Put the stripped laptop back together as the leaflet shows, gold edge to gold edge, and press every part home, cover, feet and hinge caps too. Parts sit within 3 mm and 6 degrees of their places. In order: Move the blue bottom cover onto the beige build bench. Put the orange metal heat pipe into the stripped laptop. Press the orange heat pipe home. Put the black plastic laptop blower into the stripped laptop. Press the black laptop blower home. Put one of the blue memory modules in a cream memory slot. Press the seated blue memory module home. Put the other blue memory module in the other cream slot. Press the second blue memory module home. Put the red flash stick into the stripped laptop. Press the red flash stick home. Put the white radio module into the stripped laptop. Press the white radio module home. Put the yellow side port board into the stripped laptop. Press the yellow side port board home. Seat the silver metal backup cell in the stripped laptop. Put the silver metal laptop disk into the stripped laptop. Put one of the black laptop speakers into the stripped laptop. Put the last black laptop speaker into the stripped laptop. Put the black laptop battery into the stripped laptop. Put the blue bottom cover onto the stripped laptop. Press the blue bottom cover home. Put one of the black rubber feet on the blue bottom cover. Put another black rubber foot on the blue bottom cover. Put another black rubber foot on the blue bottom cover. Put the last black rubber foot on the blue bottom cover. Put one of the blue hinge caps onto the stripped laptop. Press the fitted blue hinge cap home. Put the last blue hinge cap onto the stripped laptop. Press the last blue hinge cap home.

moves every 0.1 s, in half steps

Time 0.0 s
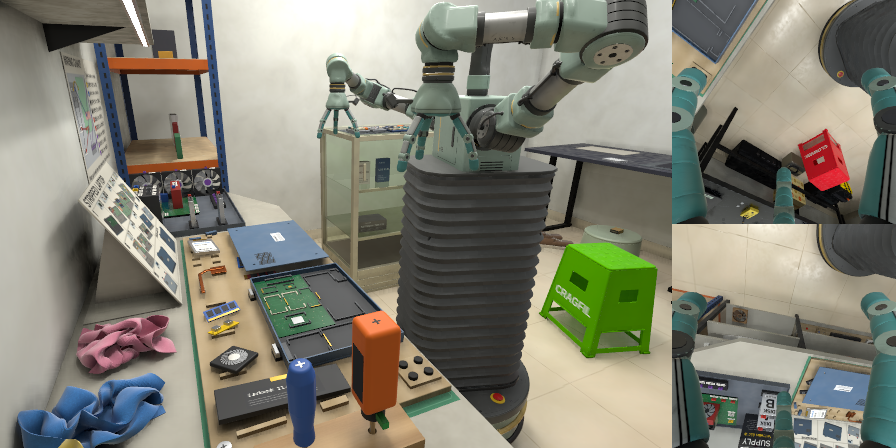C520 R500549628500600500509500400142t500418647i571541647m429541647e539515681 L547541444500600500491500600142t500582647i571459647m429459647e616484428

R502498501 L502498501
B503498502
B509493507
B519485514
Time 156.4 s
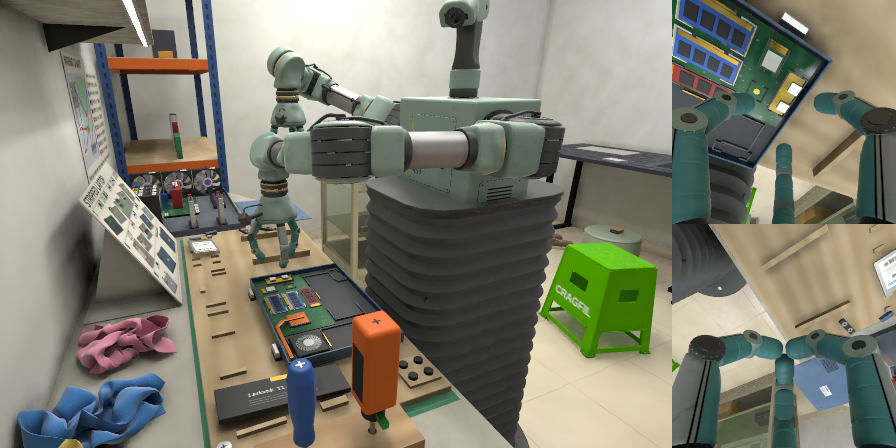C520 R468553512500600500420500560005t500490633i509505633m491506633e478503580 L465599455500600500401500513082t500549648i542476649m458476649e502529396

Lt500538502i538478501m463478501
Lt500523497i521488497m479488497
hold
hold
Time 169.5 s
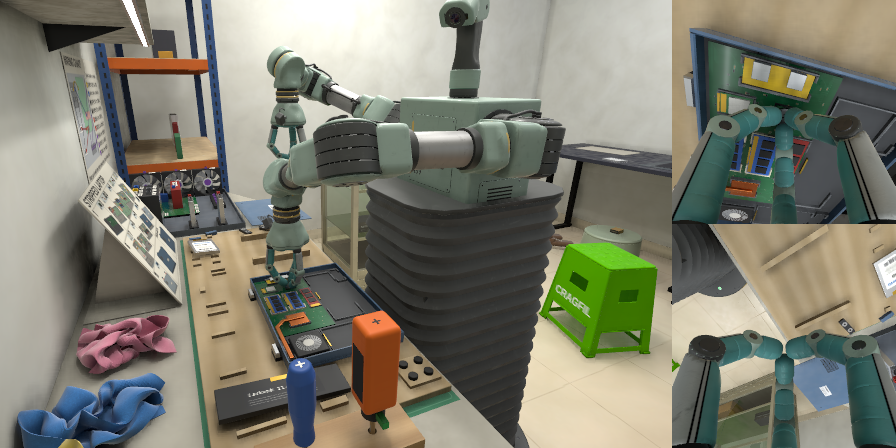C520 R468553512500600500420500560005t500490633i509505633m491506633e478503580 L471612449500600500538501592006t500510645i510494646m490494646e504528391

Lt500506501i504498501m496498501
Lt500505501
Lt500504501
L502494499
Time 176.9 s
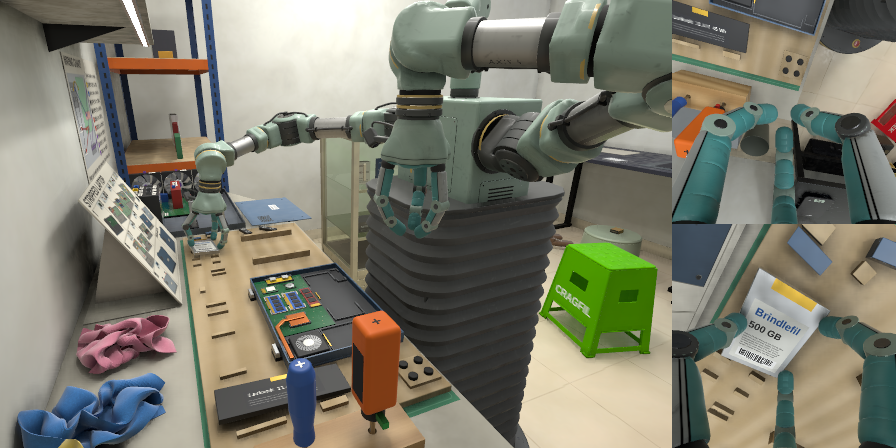C520 R405613513488599495586513550073t500453647i535523647m462523647e462538563 L526552378500600500538500592016t500516647i514492647m486492647e585499340

R500506500t500508498i493493498m508493498
R500506500t500514498i488490496m515490497
Rt500515498i487490497
R502506501
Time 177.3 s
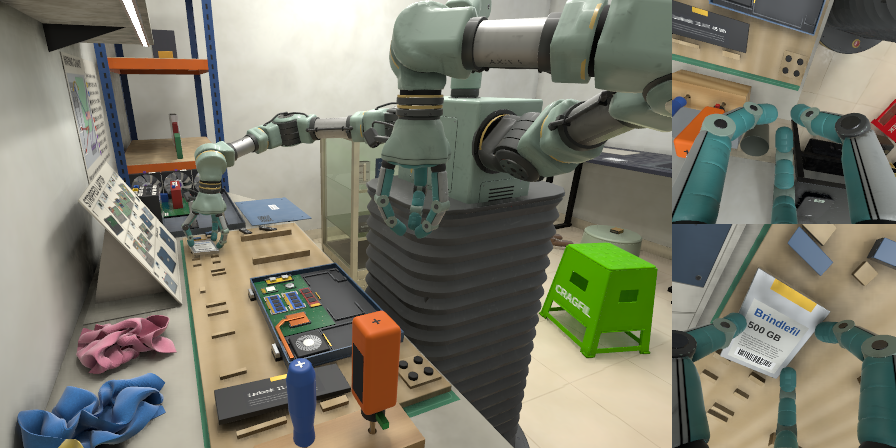C520 R405613513488599495586513550066t500453646i530523646m470523646e462538563 L526552378500600500538500592016t500516647i514492647m486492647e585499340

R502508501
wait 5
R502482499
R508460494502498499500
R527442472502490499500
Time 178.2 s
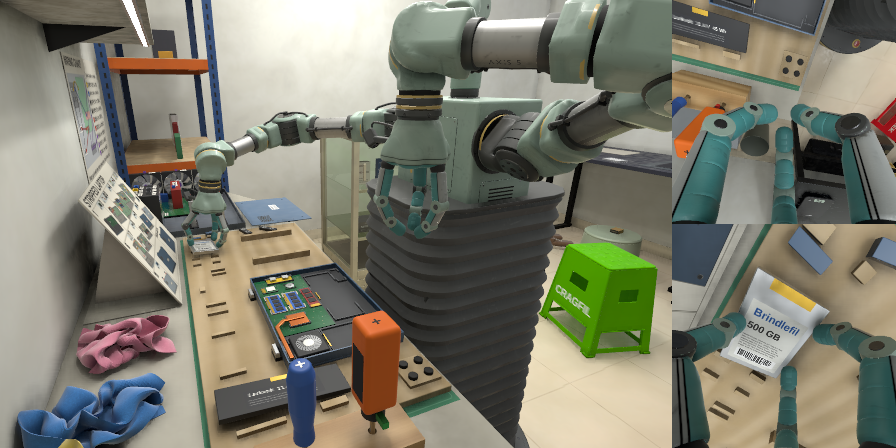C520 R405611513488599495585513550064t500453647i528523646m472523646e462537563 L525552378500600500538500592016t500516647i514492647m486492647e585499340

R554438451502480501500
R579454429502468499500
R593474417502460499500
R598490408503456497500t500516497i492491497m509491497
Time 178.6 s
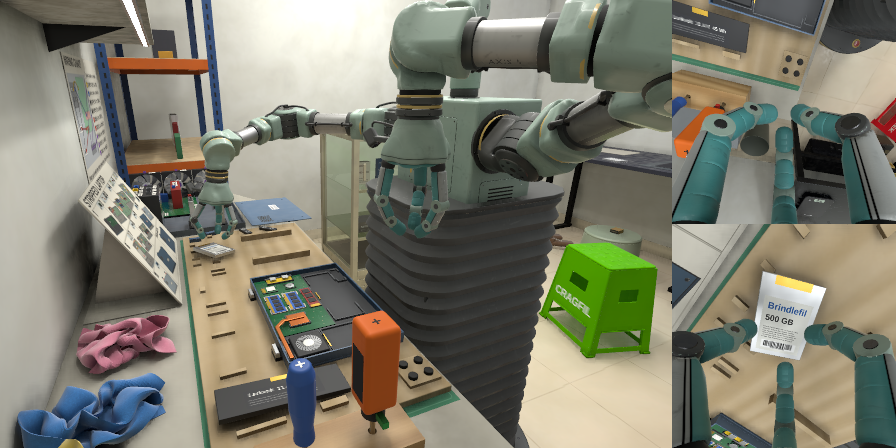C520 R416603502489599495577512563044t500466645i523515644m476515644e462532563 L526552378500600500538500592016t500516647i514492647m486492647e585499340

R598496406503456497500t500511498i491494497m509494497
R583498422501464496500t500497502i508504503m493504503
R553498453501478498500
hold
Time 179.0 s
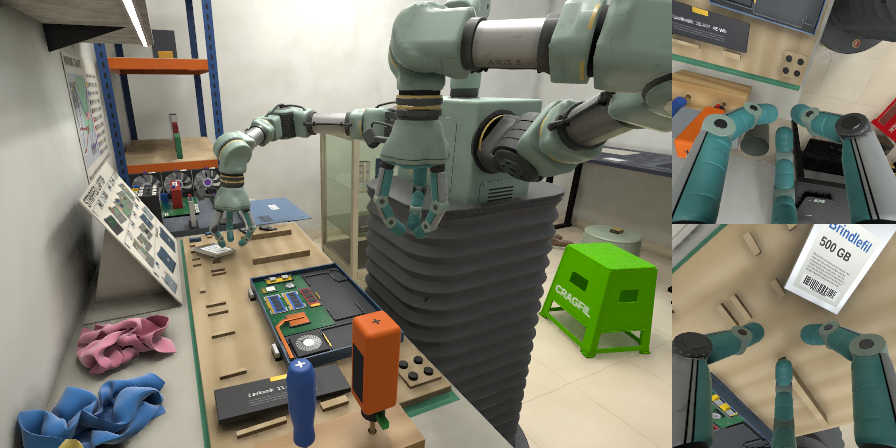C520 R430603488492600494561510579044t500469646i525515645m475514645e460532557 L526552378500600500538500592016t500516647i514492647m486492647e585499340

hold
hold
R502476501504500495500t500493500i506503500m494504500
R500454500507500492500t500485500i513507500m487508500
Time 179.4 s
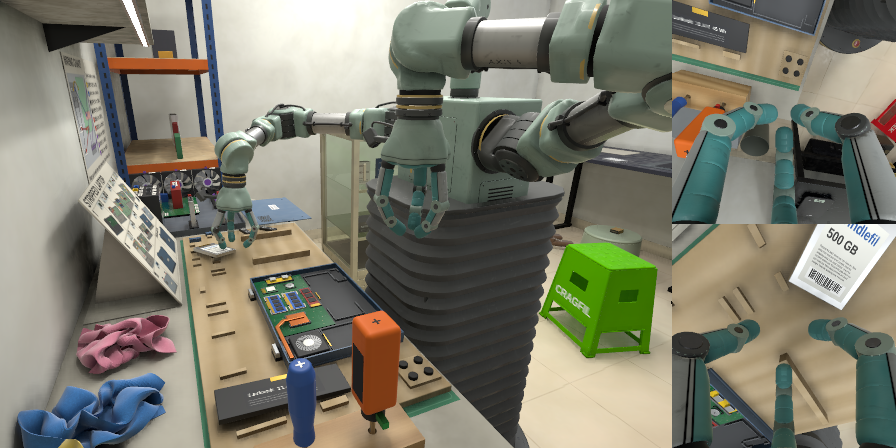C520 R431602488493600494560509579054t500465646i530518646m470517646e460531556 L526552378500600500538500592016t500516647i514492647m486492647e585499340

R500438500510500488500t500481500i516510500m483510500
R500440500510500488500
R502458501507500492500i507504500m493504500
hold
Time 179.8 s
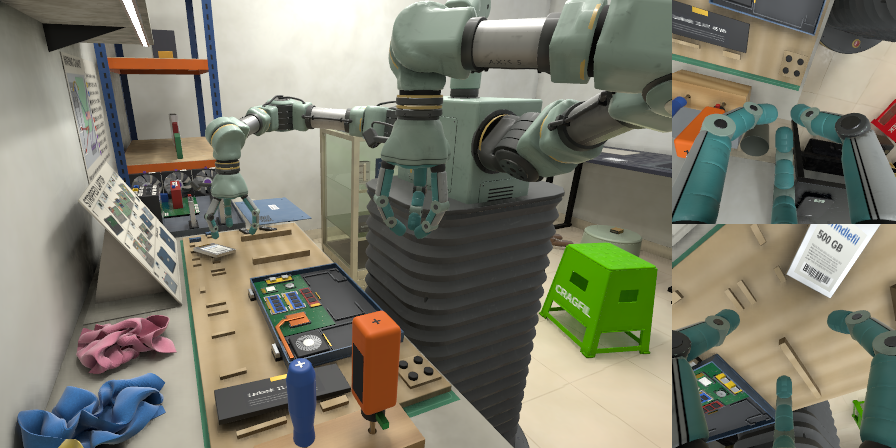C520 R430593488499600499560501580090t500446646i546527646m454527646e459525553 L526552378500600500538500592016t500516647i514492647m486492647e585499340

hold
hold
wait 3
R501500502
hold
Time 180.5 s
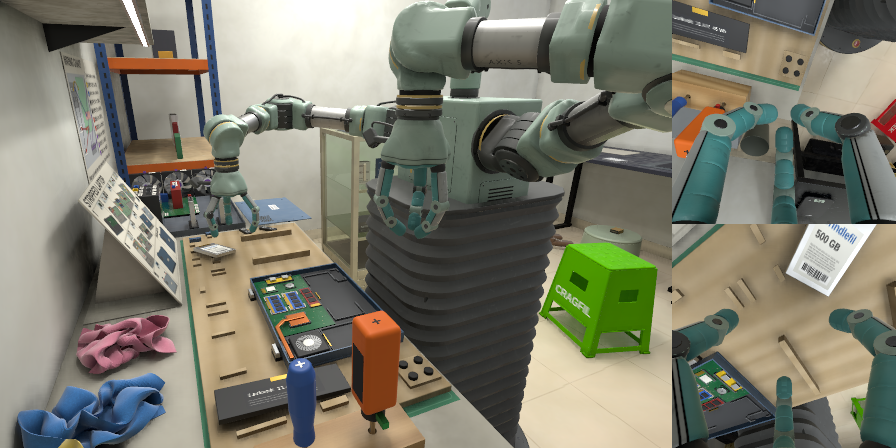C520 R430592488500600500561500580092t500446646i547527646m454527646e459524553 L526552378500600500538500592016t500516647i514492647m486492647e585499340

hold
hold
hold
R491500516498500501500
R478500533496498501500
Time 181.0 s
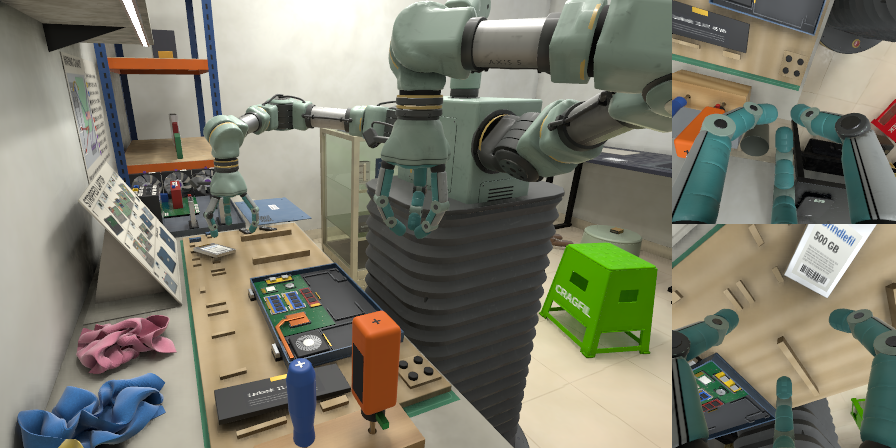C520 R429593489499600499560501580092t500446646i547527646m454527646e459525553 L526552378500600500538500592016t500516647i514492647m486492647e585499340

R462504558491496504500
R451504575488496505500
R444506584488496507500
R444506584488496505500
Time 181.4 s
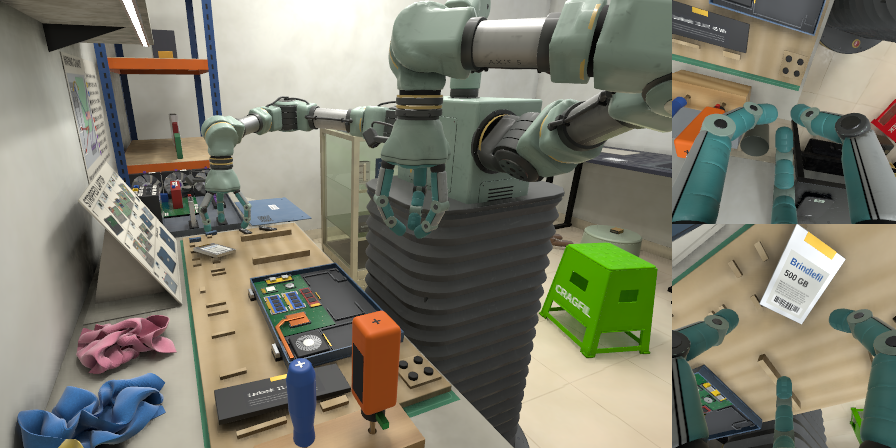C520 R421594501497600493558508581092t500446646i547527646m454527646e462527562 L526552378500600500538500592016t500516647i514492647m486492647e585499340

R453506569490496505500
R466504553493496504500
R481500530
hold
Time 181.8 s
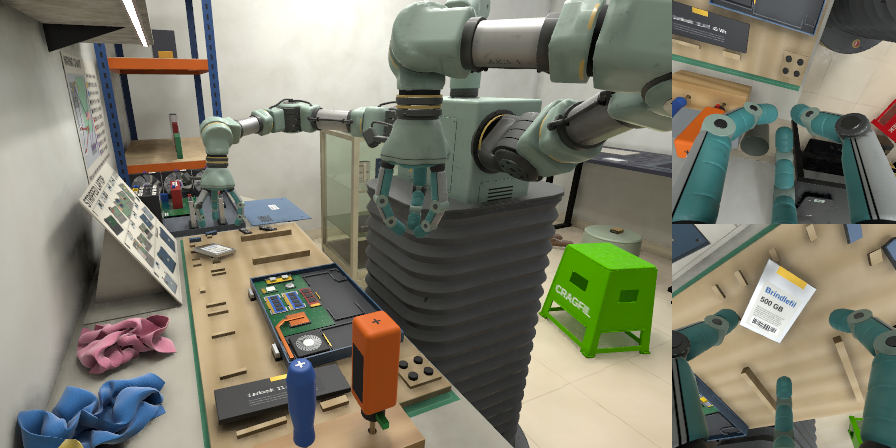C520 R415595509496599489557512582092t500446646i547527646m454527646e465528568 L526552378500600500538500592016t500516647i514492647m486492647e585499340

hold
hold
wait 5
R503514497
R502532494
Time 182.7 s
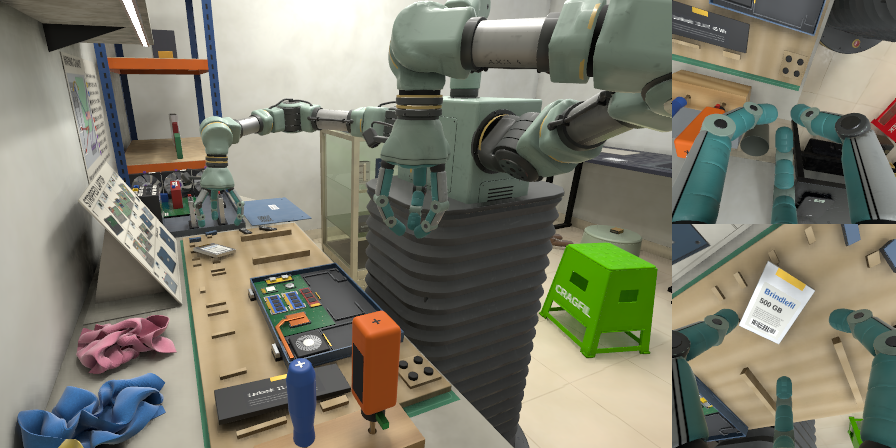C520 R415595510495599489557512582092t500446646i547527646m454527646e465529568 L526552378500600500538500592016t500516647i514492647m486492647e585499340

R500554492
R498566491
R498566493
R500556494
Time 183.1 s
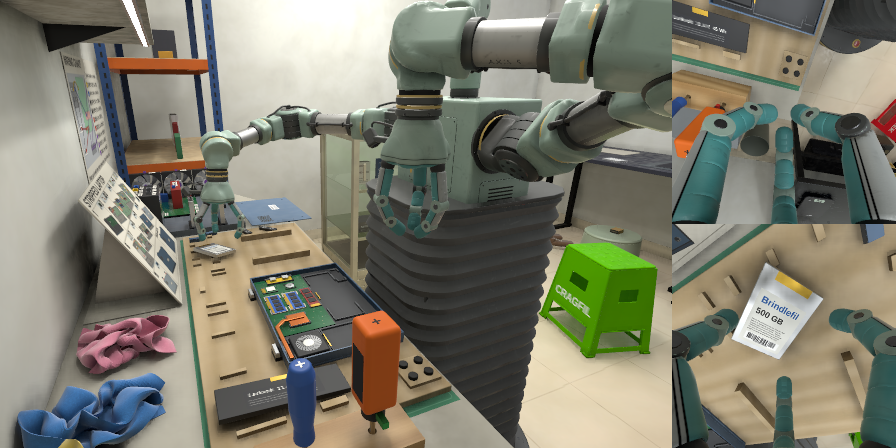C520 R414604508496599489557512582092t500446646i547527646m454527646e464534566 L526552378500600500538500592016t500516647i514492647m486492647e585499340

R499540496
R501528496
hold
R502506501
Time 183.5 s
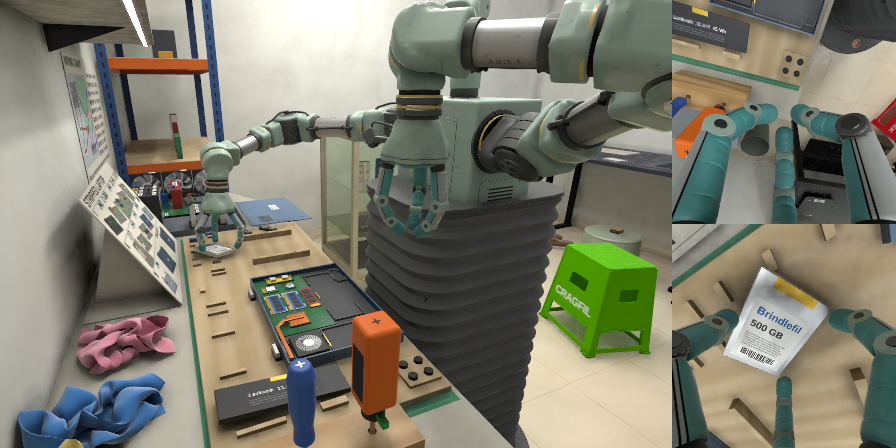C520 R414612507495599489556512582092t500446646i547527646m454527646e463537565 L526552378500600500538500592016t500516647i514492647m486492647e585499340

hold
hold
hold
Rt500505500i496498500m504498500
Rt500513500i489494500m510494500
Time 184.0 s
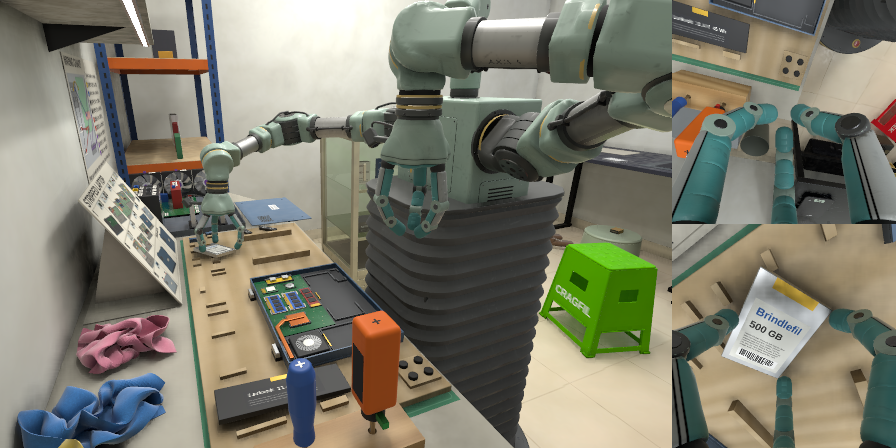C520 R414613507495599489556512582090t500447646i546527646m454527646e463537565 L526552378500600500538500592016t500516647i514492647m486492647e585499340

Rm510494500
Rt500512500i490494500m510494500
R502502499t500500501i502500500m510493500
R502504499t500501500i500498500m500498500
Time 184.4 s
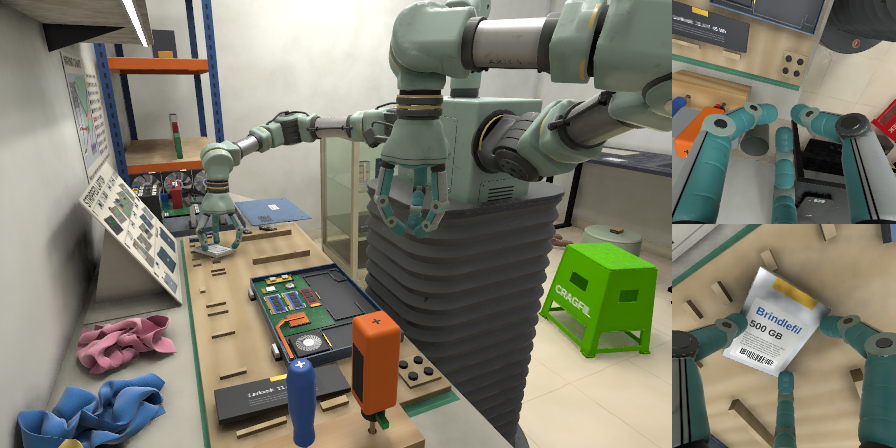C520 R414612508495599488557512582074t500454647i538524647m464524647e463537565 L526552378500600500538500592016t500516647i514492647m486492647e585499340

Rt500506499i494494499m505494499
R501506498t500512498i487491497m510491497
Rt500515497i484489496m514489496
hold
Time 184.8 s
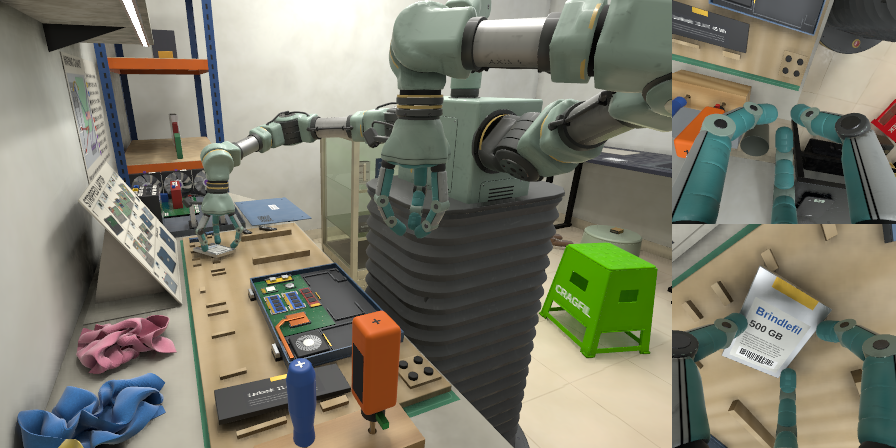C520 R414612507495599488557512582068t500454647i532524646m468524646e463537565 L526552378500600500538500592016t500516647i514492647m486492647e585499340

hold
R502506501m508489497
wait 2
R502500501
R502494499
R502488499
